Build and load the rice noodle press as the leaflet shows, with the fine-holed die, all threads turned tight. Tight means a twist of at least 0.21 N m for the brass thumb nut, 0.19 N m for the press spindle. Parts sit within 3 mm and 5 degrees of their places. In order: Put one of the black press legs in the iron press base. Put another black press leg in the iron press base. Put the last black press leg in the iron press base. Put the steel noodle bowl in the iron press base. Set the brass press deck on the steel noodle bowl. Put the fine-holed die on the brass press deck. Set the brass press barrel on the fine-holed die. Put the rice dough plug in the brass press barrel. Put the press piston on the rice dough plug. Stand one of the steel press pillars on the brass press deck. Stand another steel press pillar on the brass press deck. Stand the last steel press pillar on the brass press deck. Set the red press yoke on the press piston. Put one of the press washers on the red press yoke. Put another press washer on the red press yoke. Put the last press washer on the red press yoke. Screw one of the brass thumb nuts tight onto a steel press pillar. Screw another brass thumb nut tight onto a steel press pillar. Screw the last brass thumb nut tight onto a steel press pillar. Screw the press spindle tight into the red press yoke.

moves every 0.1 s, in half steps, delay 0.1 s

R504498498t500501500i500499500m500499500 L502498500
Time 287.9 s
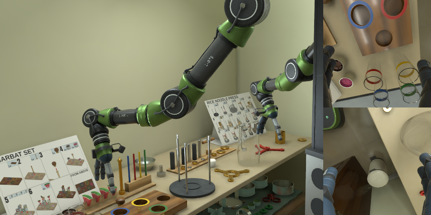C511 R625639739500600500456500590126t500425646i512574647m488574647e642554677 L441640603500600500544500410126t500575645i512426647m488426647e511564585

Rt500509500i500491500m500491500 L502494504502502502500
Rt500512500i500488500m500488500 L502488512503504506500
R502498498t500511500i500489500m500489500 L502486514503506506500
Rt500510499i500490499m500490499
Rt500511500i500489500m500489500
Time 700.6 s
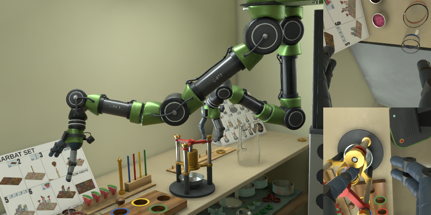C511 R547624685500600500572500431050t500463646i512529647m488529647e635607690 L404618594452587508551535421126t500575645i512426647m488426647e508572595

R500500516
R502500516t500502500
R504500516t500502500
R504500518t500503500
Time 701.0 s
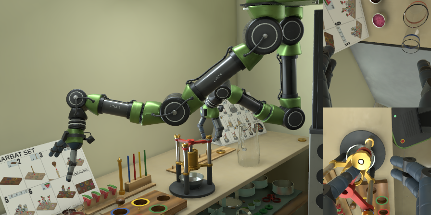C511 R546624687500600500572500431048t500464646i512529647m488529647e635607689 L404618594452587508551535421126t500575645i512426647m488426647e508572595

R504500518t500504500
R506498517t500504499
R510498515t500504499
R514498512
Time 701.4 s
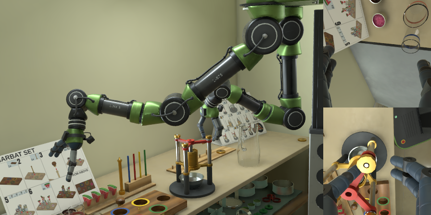C511 R546624689500600500572500431046t500466646i512529647m488529647e636607689 L404618594452587508551535421126t500575645i512426647m488426647e508572595

R516500512t500504499
R518500512
R520500512t500505499
R519498510
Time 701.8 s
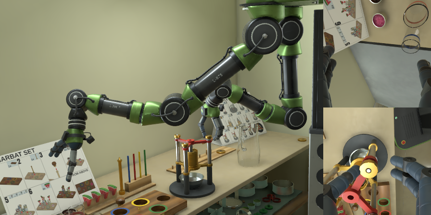C511 R548624691500600500572500431046t500466646i512529647m488529647e637606689 L404618594452587507551535421126t500575645i512426647m488426647e508572595

R519498506t500506499
R518498502
R518500500t500507499
R520500497
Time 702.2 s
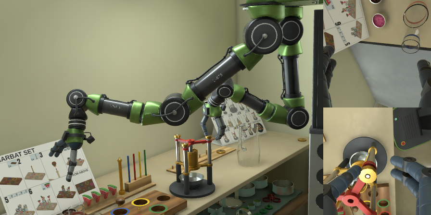C511 R550624693500600500572500430046t500466645i512529647m488529647e640606689 L404618594452587507551535421126t500575645i512426647m488426647e508572595

R520500495t500508499
R519500493
R519500492t500508499
R517498490t500508499
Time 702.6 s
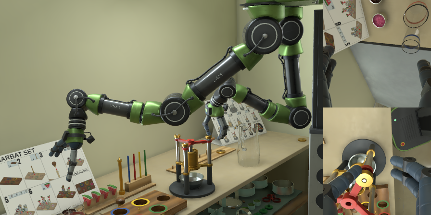C511 R553624693500600500571500430045t500467645i512529647m488529647e642606690 L404617594451587507551535421126t500575645i512426647m488426647e508572595

R514498486
R510498485
R508498483
R508498483t500502500
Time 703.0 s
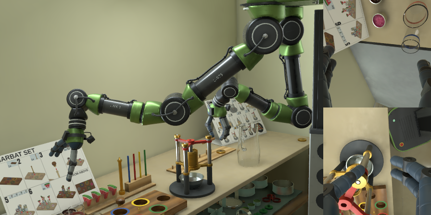C511 R555624691500600500571500430040t500472645i512529647m488529647e644606691 L404617594451587507551535421126t500575645i512426647m488426647e508572595

R508500483t500500501
R508500483t500498501
R504500483t500497500
R500500484t500497500
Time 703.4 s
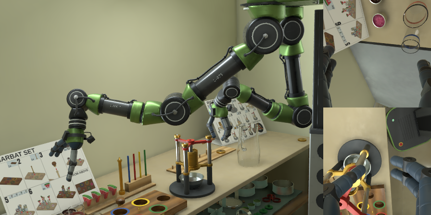C511 R556624689500600500571500430040t500473646i512529647m488529647e645605691 L404617594451587507551535421126t500575645i512426647m488426647e508572595

R498500482t500497500
R496500482t500496500
R494500483
R494500485t500495501
